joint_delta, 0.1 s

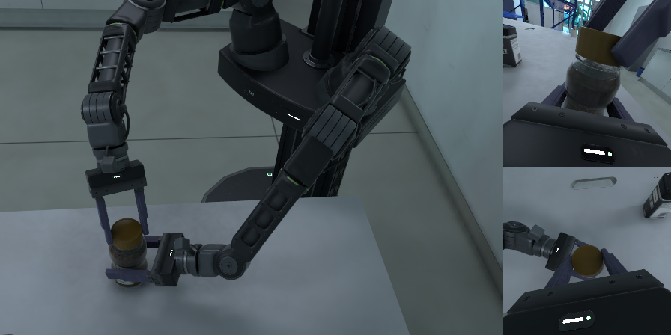R joints 20 75 60 61 117 -55 -28, 718 -4 159, 26 45 -85, 86 -52 -1, 64. L joints 8 84 -2 56 85 52 39, 728 -26 59, 45 -85 -26, -88 -47 0, 75. Torso joints 580. Camera 1241 566 1166, -61 -35 -72, -59 80 11

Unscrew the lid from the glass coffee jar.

R475546539392534417318510 L501500500500500502499490
